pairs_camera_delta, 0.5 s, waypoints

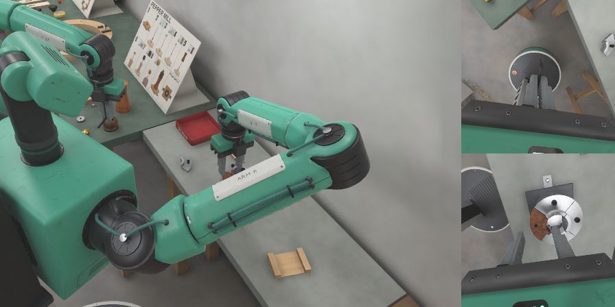R 0 39 1212, -6 75 66, 85 -32 43, 46. L -360 -111 1254, -6 75 66, 98 18 -11, 4. Base. Camera 1855, 5 -75 -66

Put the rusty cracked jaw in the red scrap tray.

R: position x=-1 y=+28 z=+27 | L: position x=+0 y=+0 z=+0 grip=-4 | base forward=+0 left=+0 turn_left=+0.0
